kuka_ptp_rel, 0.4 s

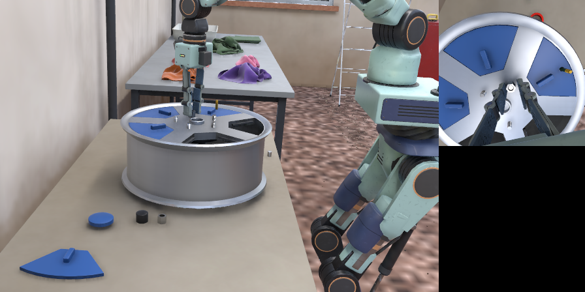R joints -35 55 -51 90 47 59 5, 579 21 209, 0 -1 -100, -56 -83 1, 27. Torso joints 384. Base. Camera 432 1375 567, 4 -94 -33, -100 -6 5

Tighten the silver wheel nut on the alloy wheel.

PTP_REL {A1 -3.33, A2 4.04, A3 -6.91, A4 0.04, A5 6.74, A6 3.86, A7 34.47}
GRIP(0.1)
SET_torso({t1 1.2})
